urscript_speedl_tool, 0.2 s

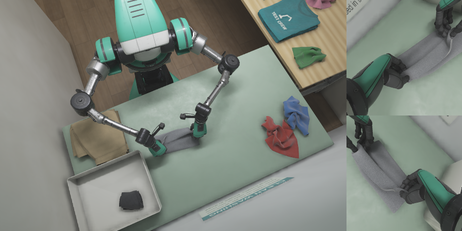R -93 1172 177, -2 95 31, 62 26 -74, 6, tips 15 39 123, 21 60 125, 4 61 124, -13 60 122, -28 62 109. L 85 1171 257, -22 95 22, -14 -26 96, 9, tips 17 -38 123, 21 -61 125, 4 -61 125, -12 -60 122, -28 -61 109. Base. Camera 1206, -2 96 29, 100 2 0

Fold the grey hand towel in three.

speedl(in_tool([-0.004, 0.006, -0.005, -0.18, -0.08, 0.00]), a=5) # right
rq_move(194) # right
set_thumb([-0.001, -0.023, 0.002]) # right
set_index([0.002, 0.010, 0.000]) # right
set_middle([0.001, 0.007, 0.004]) # right
set_ring([0.000, 0.009, 0.001]) # right
set_little([0.000, 0.007, 0.000]) # right
speedl(in_tool([-0.001, -0.007, -0.005, 0.20, -0.08, 0.01]), a=5) # left
rq_move(195) # left
set_thumb([-0.005, 0.024, 0.001]) # left
set_index([0.001, -0.008, 0.000]) # left
set_middle([-0.001, -0.007, 0.000]) # left
set_ring([0.000, 0.000, 0.000]) # left
set_little([0.000, -0.011, 0.000]) # left
set_base([0.000, 0.000, 0.00])
